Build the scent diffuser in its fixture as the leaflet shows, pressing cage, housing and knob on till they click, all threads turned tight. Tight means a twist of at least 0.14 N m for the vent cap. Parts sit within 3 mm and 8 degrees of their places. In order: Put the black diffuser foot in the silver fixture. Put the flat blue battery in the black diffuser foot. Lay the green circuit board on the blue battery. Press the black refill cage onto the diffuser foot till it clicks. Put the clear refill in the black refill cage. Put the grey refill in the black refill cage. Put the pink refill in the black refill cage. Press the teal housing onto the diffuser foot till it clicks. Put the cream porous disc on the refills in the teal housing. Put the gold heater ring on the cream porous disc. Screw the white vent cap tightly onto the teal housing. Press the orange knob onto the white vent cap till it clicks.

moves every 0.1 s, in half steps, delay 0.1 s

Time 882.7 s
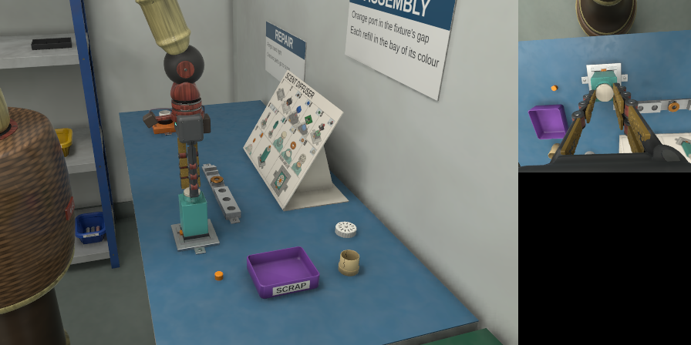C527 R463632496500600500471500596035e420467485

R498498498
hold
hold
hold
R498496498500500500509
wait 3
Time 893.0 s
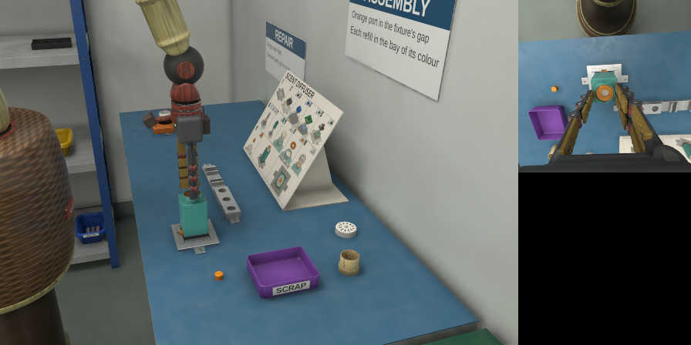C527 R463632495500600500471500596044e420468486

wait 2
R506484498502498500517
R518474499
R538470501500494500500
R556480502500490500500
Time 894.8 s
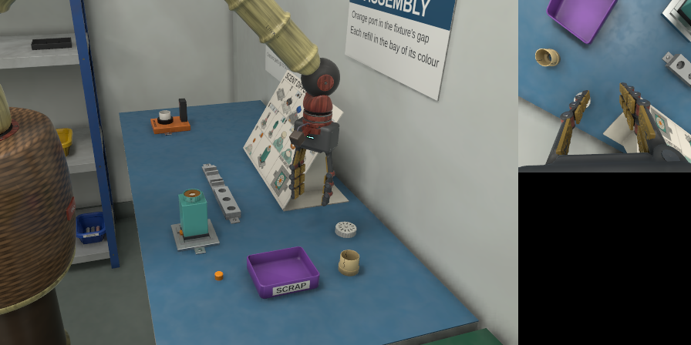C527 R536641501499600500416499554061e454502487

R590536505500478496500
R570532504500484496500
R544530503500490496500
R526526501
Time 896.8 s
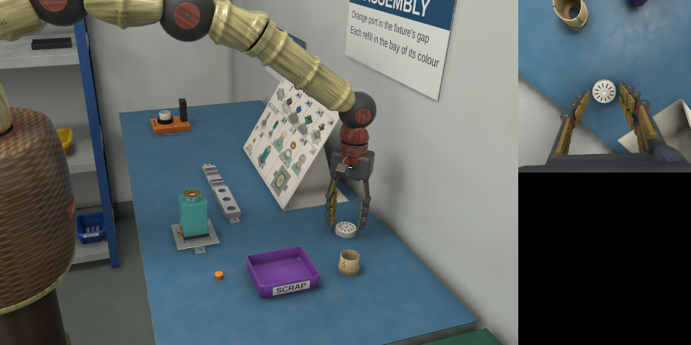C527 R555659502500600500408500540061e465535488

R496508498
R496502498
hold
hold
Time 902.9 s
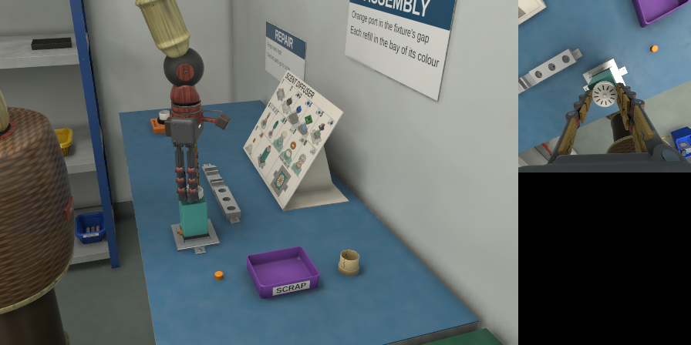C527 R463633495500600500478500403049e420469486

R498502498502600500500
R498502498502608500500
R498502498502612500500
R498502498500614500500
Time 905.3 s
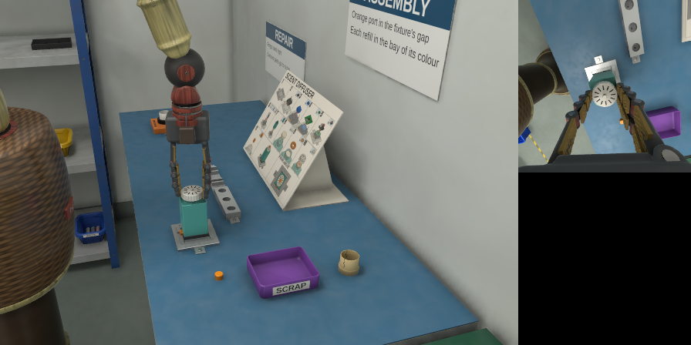C527 R463634495500600500600500498049e421469486

R498502498500614500500
R498502498500612498500
R498502498500598498500
R498502498500580500500
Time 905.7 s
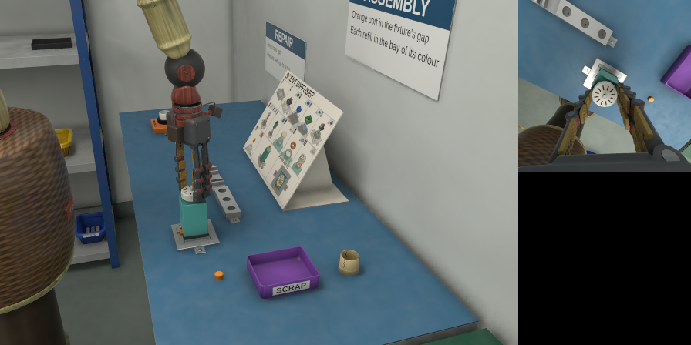C527 R463634496500600500563500422049e421469486

R498502498500548500500
hold
hold
hold
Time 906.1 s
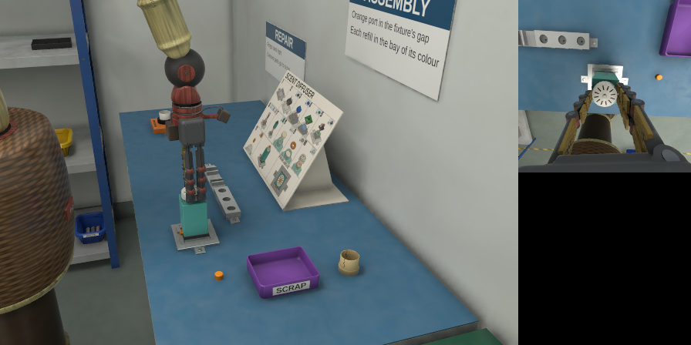C527 R463634496500600500539500408049e421469486

R498500496500500500510
R498498496
hold
R498498498500494500500
R498498498500466500500
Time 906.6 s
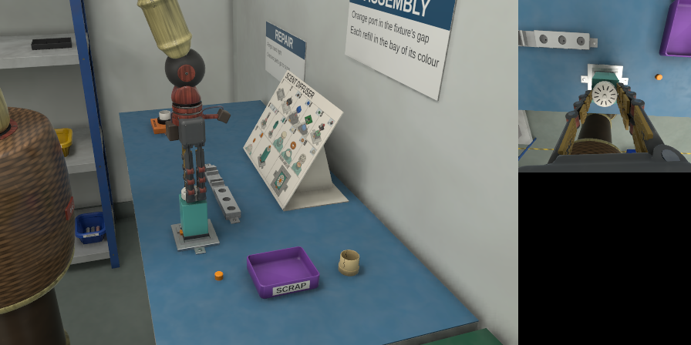C527 R463634495499600500539500408049e421469486

R498498498500434498500
R498498498500402498500
R498496498500386500500
R498496498500376500500
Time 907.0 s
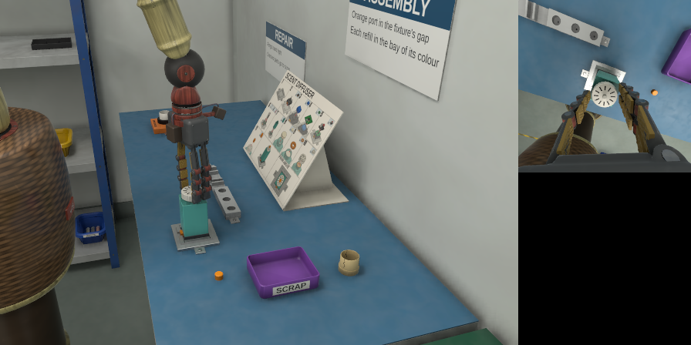C527 R463634495500600500572500430060e421469486

R498496498500374500500
R496498498500374500500
R498498498500376500500
R498498498500376500500
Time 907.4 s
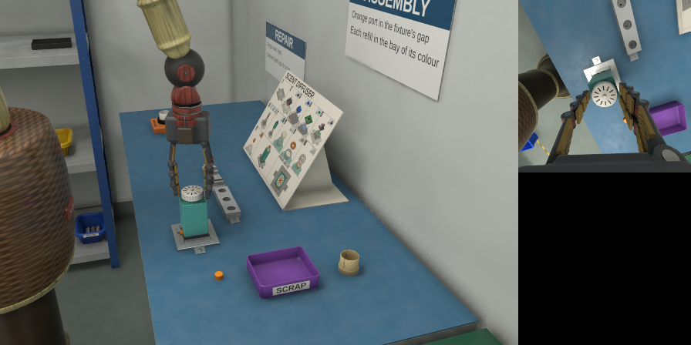C527 R463634496500600500600500509059e421469486

R498496496500376500500
R498496496500374500500
R498496498500374500500
R498498498500374500500
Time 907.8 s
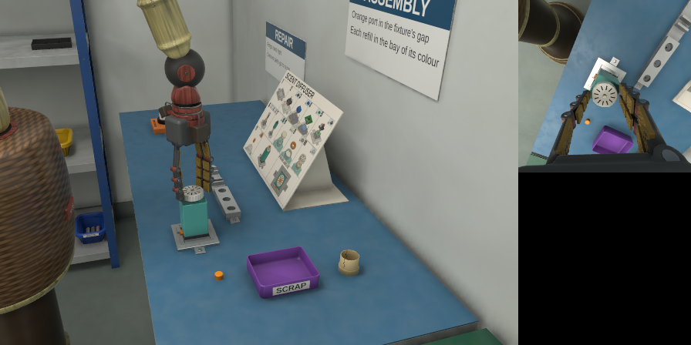C527 R463634495500600500548500588059e421469486

R498498498500376500500
R498498498500376500500
R498496498500374498500
R498496498500374498500
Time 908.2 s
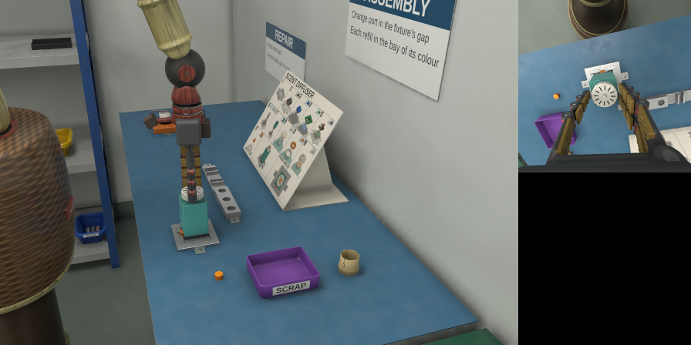C527 R463634495499600500475500597059e421469486

R498496498500374500500
R500498498500376500500
R500498498500378500500
R498498498500396500500
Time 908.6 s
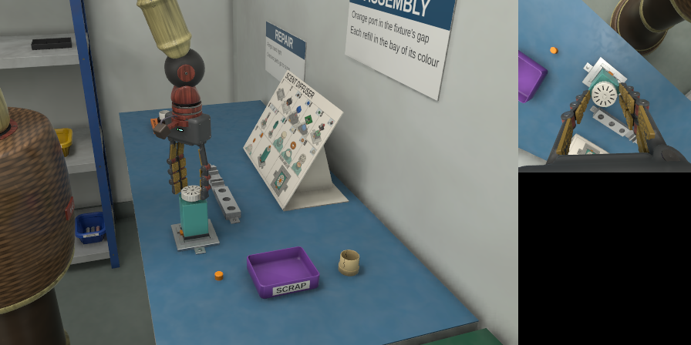C527 R463634495500600500406500534059e421469486

R498496498500418500500
R498496498500450498500
R498496498500476498500
hold
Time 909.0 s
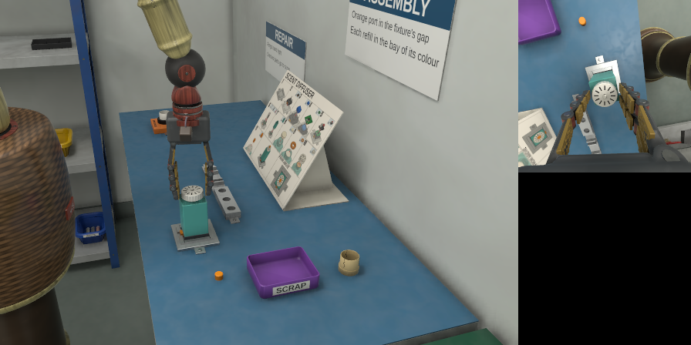C527 R463634495500600500401500486059e421469486

hold
R498498498500500500487
hold
hold
R498496498500504500500
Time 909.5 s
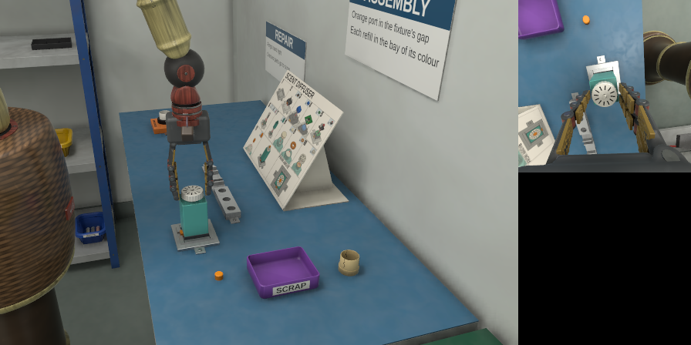C527 R463634495500600500402500482059e421469486

R498498498500522500500
R498498498500544500500
R498500498500570500500
R498500498502588500500
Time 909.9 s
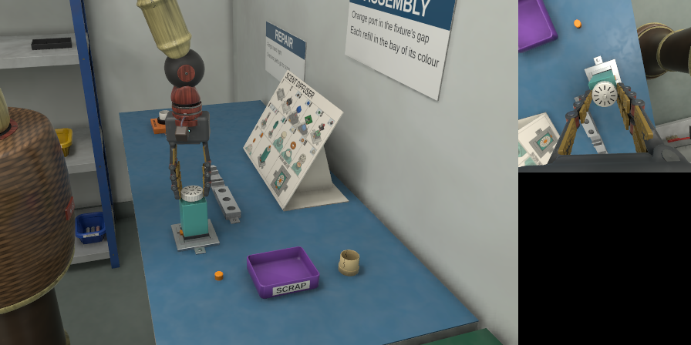C527 R463634495500600500400500503050e421469486

R498500498502602500500
R498500498500612500495
R498500498500618500500
R498500498500620500500
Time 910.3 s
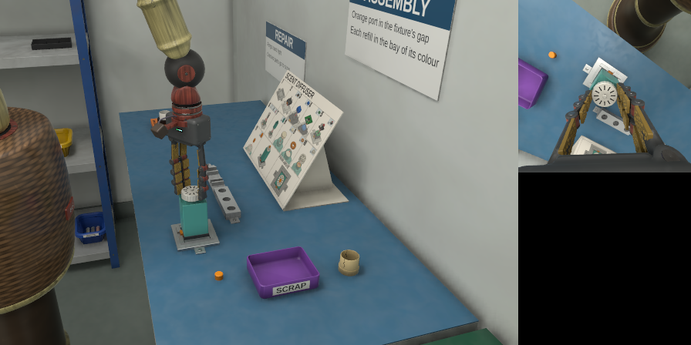C527 R463634495500600500426500568050e421469486

R498500498502620500500
R498500498502620500500
R498500498500618500500
R498500498500618500500
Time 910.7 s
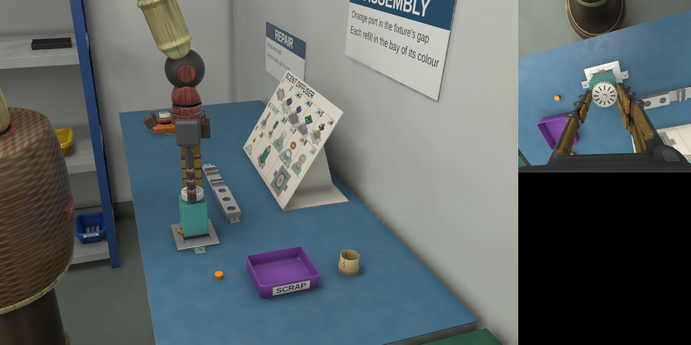C527 R463634495500600500510500599049e421469486

R498500498500620500500
R498500498502620498500
R498500498502620498500
R498500498502620500500
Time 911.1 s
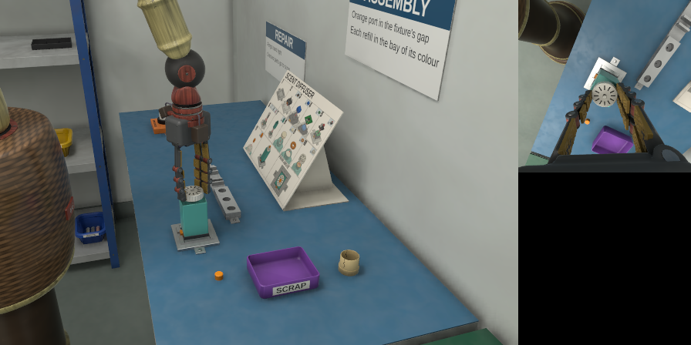C527 R463634495500600500573500568049e421469486

R498500498500620500500
R498500498500618500500
R498500498500618498500
R498500498500620498500
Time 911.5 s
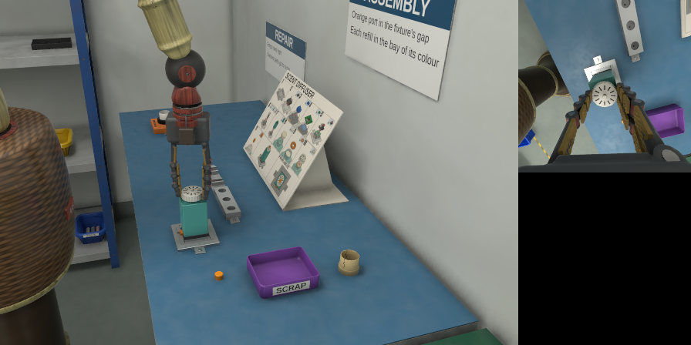C527 R463634495499600500598501483049e421469486

R498500498500620498500
R498500498500616500500
R498500498500602500500
R498500498500580498500
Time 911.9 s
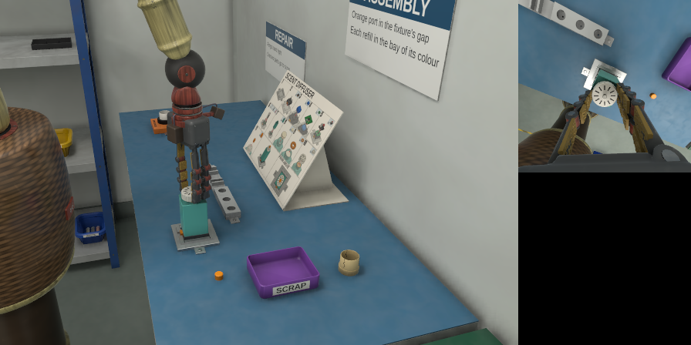C527 R463634495499600500558500418049e421469486

R498500498500548498500
hold
hold
hold
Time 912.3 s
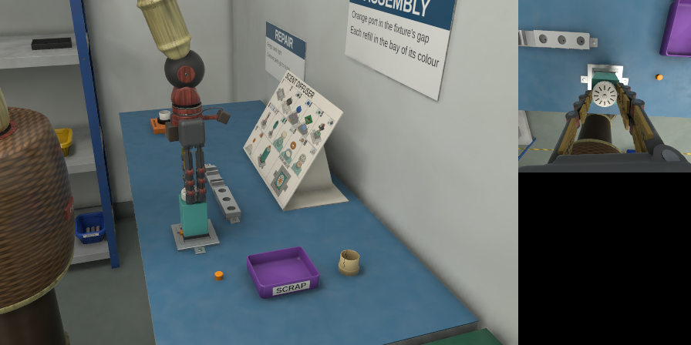C527 R463634495500600500539500408049e421469486

R498498498500500500510
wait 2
R498498498500494498500
R500496498500466500500
R498496498500432500500
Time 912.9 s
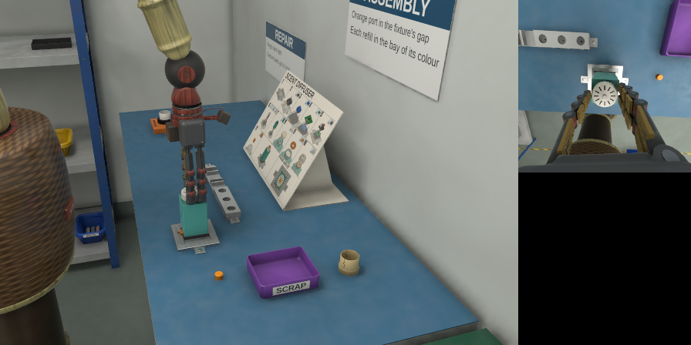C527 R463634496500600500540500408059e421469486

R500496498500402500500
R498498498500386500500
R498496498500378500500
R498496498500376500500
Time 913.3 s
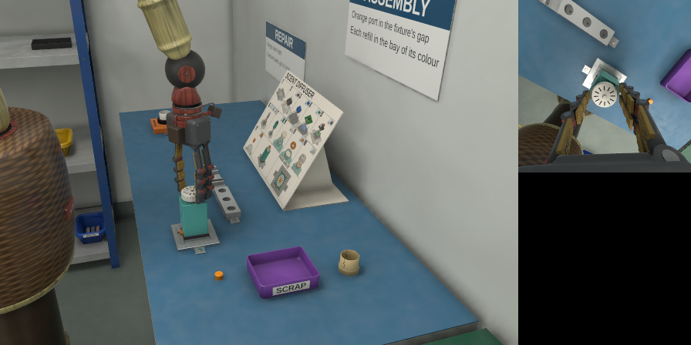C527 R463634496500600500590500456059e421469486

R498496498500374500500
R498498498500374500500
R498498496500374500500
R498498496500376500500
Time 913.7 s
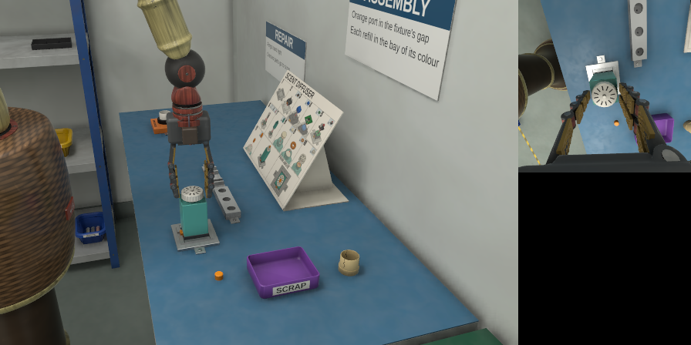C527 R463634496500600500595500530059e421469486

R498496498500376500500
R498496498500376500500
R498496498500374500500
R498498498500374500500
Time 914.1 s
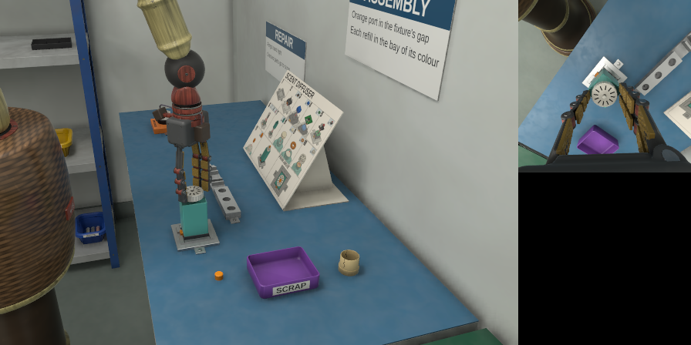C527 R463634496500600500539500592059e421469486

R498498498500374500500
R498498498500376500500
R498498498500376500500
R498498498500376500500
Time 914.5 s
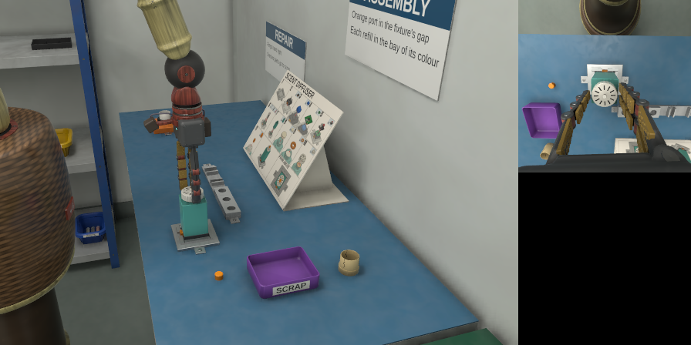C527 R463634496500600500446500584059e421469486

R498496498500374500500
R498496498500378500500
R498496498500396500500
R498498498500418500500
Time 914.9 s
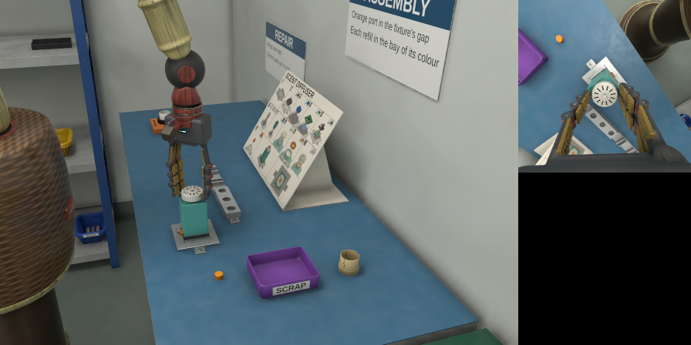C527 R463634496500600500403500524059e421469486

R498498498500450498500
R498498498500476498500
R498496498
R498496498500498500500
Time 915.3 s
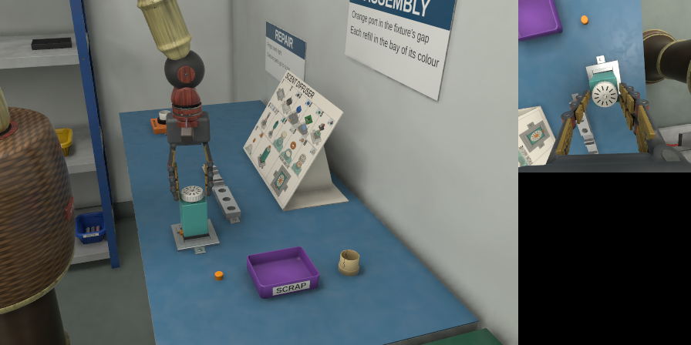C527 R463634495500600500401500483060e421469486

hold
hold
R498496498500500500487
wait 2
R498496498500504500500
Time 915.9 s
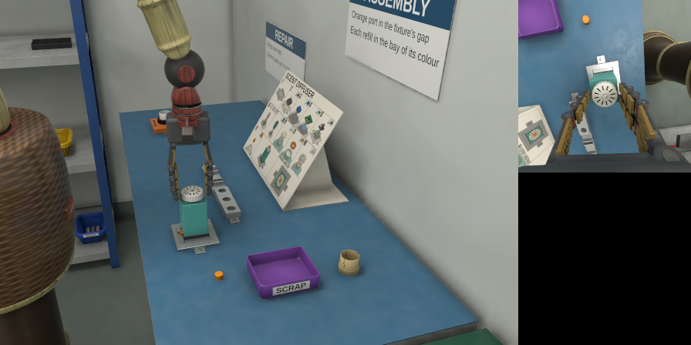C527 R463634496500600500402500483059e421469486

R498498498500522500500
R498500498502546500500
R498500498502570500500
R498502498500586500500
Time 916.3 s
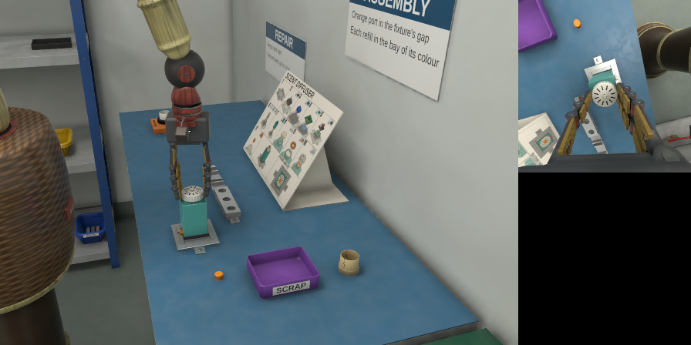C527 R463634495500600500401500510050e421469486

R498502498500602500495
R498502498500614500500
R498502498500620500500
R498502498500620500500
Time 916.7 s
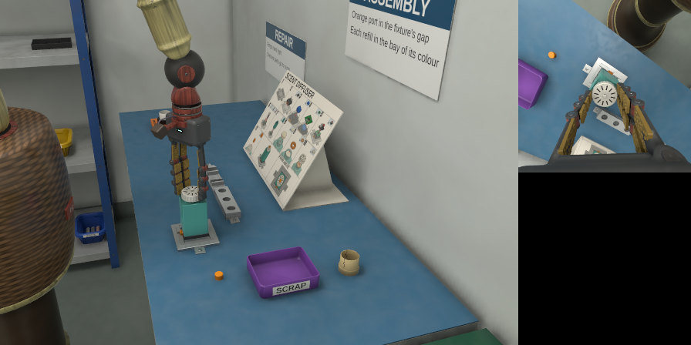C527 R463634496500600500434500575049e421469486

R498502498502618500500
R498502498502618500500
R498502498502620500500
R498502498500620500500
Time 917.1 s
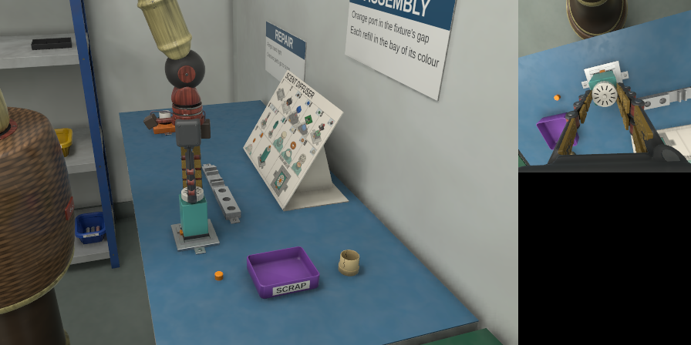C527 R463634495500600500499500600049e421469486

R498502498500620500500
R498502498502620500500
R498502498502620498500
R498502498500620498500
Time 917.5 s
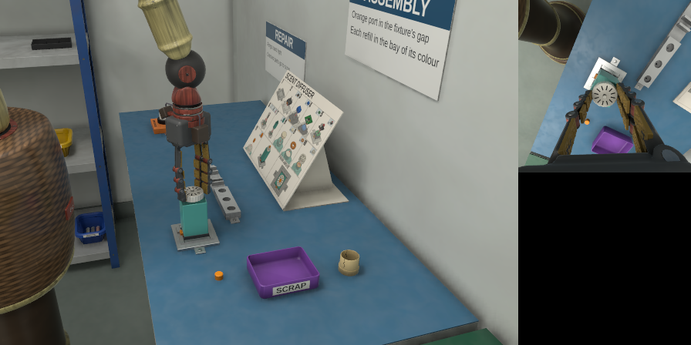C527 R463634495499600500580501560049e422469486

R498502498500620498500
R498502498502620498500
R498502498502620498500
R498502498500620498500
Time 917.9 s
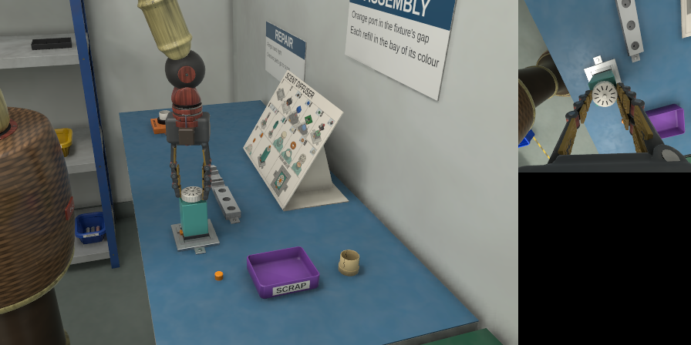C527 R463634495499600500598501483049e422469486

R498502498500620500500
R498502498500616500500
R498502498500602498500
R498502498500580498500
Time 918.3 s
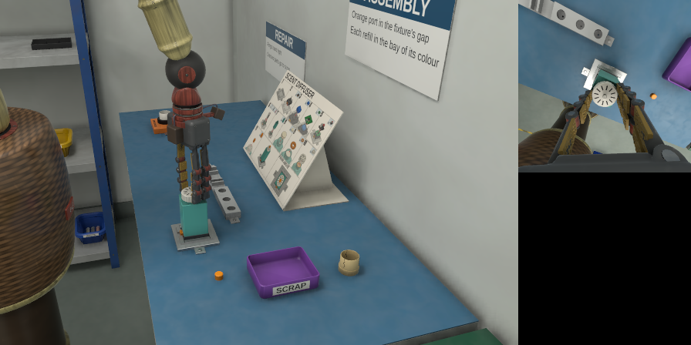C527 R463634495499600500564501423049e422469486

R498502498500548500500
hold
hold
hold
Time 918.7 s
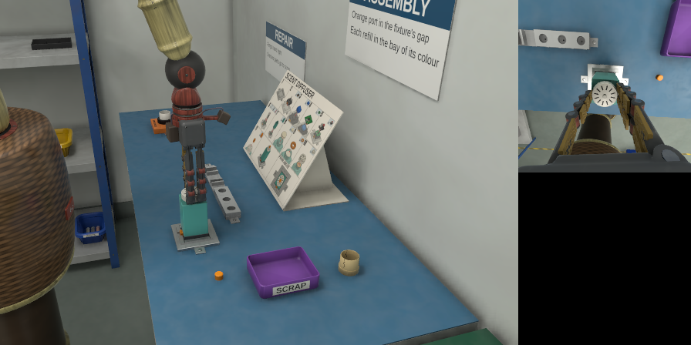C527 R463635496499600500540500408049e422469486

R498500498500500500510
R500498498
hold
R498498498500494498500
R496496498500466498500
R496496498500434500500
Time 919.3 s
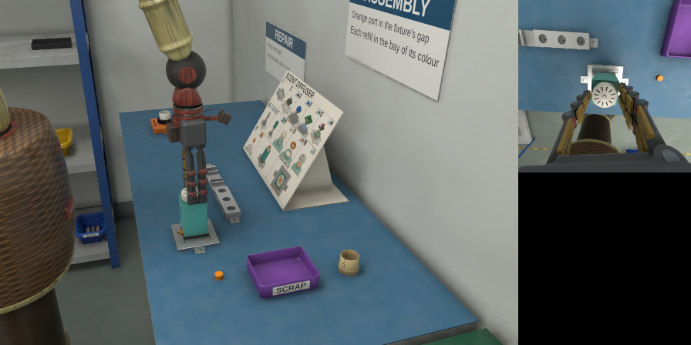C527 R463635496500600500541500409060e422469486

R498496498500404500500
R500498496500386500500
R498496496500376500500
R498496498500374500500
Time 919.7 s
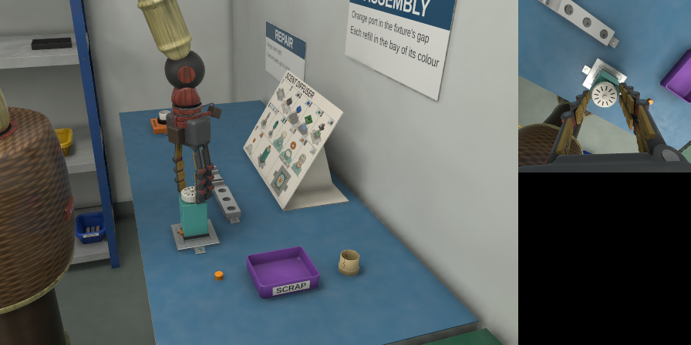C527 R463635496500600500585500447060e421469486

R498496498500376500500
R498498498500376500500
R498498498500376500500
R498498498500376500500
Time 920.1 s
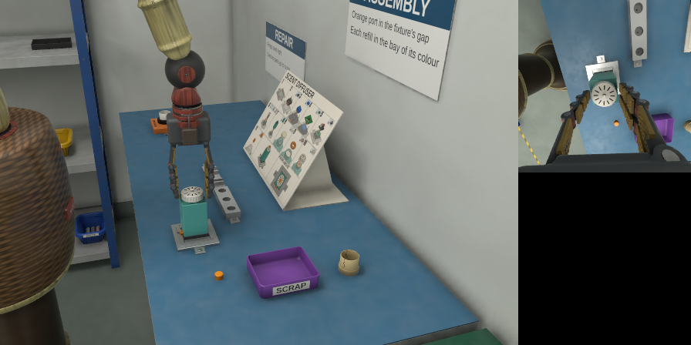C527 R463634495500600500595500530060e421469486

R498496498500376500500
R498496498500374500500
R498496498500374500500
R498498498500376500500
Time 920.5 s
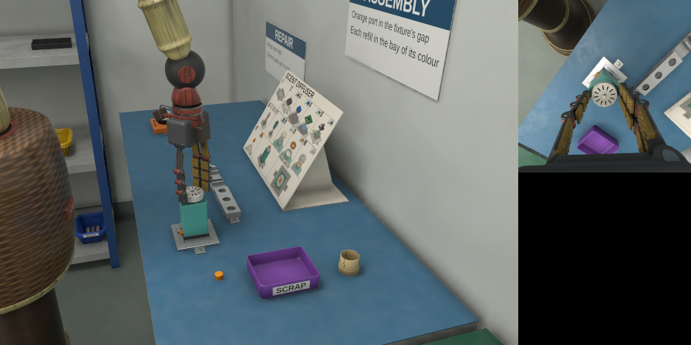C527 R463634496500600500539500592060e421469486

R498498498500376500500
R498498498500376500500
R498496498500374500500
R498496498500374500500
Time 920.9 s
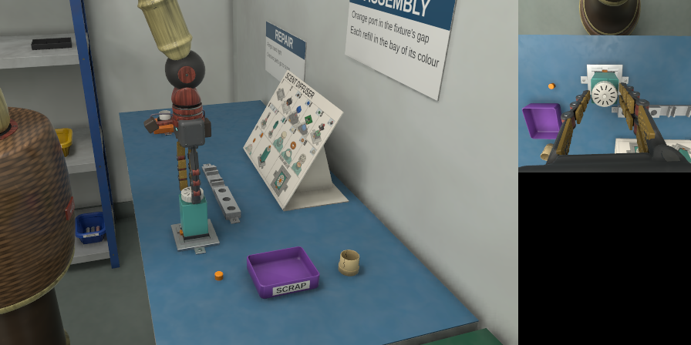C527 R463635496500600500455500589060e421469486

R498496498500376500500
R498498498500380500500
R498498498500396500500
R498498498500418500500
